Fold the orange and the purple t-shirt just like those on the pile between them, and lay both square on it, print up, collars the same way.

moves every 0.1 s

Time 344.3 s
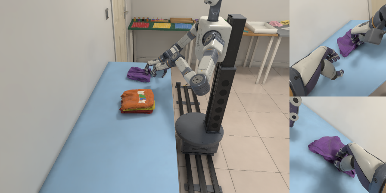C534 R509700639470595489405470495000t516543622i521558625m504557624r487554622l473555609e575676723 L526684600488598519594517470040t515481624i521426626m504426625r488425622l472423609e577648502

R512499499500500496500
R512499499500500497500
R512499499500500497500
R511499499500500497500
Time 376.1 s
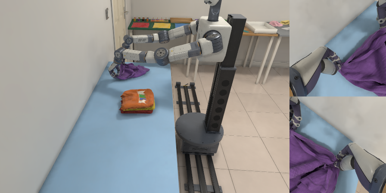C534 R450696672524596486403524497000t514536625i523550626m504549625r487547622l473549610e541644705 L444696622527596507594476476000t516458623i522444625m504445624r488449622l472447610e528637577

R499500500
L500500500
hold
hold
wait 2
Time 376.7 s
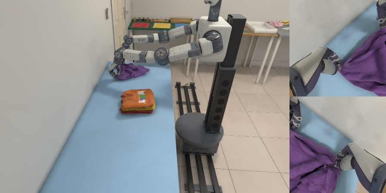C534 R450696673524596486403524498000t514537625i523550626m504549625r487547622l473549610e540644705 L444696622527596507594476476000t516458623i522444625m504445624r488449622l472447610e528637577

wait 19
R500502500500500501500t502518494i498491496m500497498r500501500l499501500
R501503500500500502500t502511496i498497498m500501499r500505500l500503500
R501504500500500502500t501498499i498506499m500511500r500509500l499511500
R501503501500500503500t501499499i499505499m500507500r500509500l500509500
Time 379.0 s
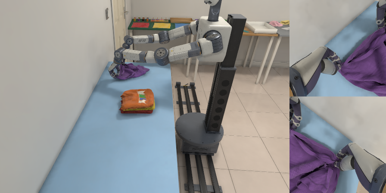C534 R450697672522597486402522497001t514538625i522554626m504553625r487552622l472553610e541645706 L444696622527596507594476476000t516458623i522444625m504445624r488449622l472447610e528637577

R501502501500500503500t502489500i499516500m500514500r501511500l500516500
R502502500500500504500t501493500i499510500m500506500r500507500l500506500
R501501499500500504500t500489500i499511500m500510500r500512500l500509500
R501501500500500504500t500496500i500502500m500504500r500507500l500505499
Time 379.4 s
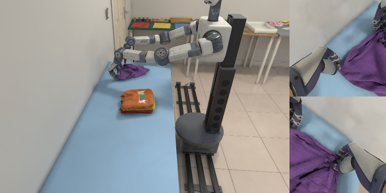C534 R450697672517598487401517498022t515528624i520567625m504565625r488564622l472566610e543648709 L444696622527596507594476476000t516458623i522444625m504445624r488449622l472447610e528637577

R501498501499500504500t500493500i501506500m500508500r500509500l501509499
R501496501499500504500i500504500m500505500
R501493501500500504500t500495500i500505500m500505500r500505500l500505500
R500491501501500503500t500496500m500503500r500503500l500503500
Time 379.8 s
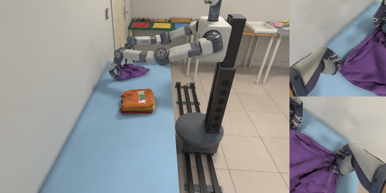C534 R450696673511598486401511497036t515522624i521573625m504572625r488573622l473575609e546650712 L444696622527596507594476476000t516458623i522444625m504445624r488449622l472447610e528637577

R499487502502500503500
R498483503502500503500
R497480504503500502500
R497479505503500502500
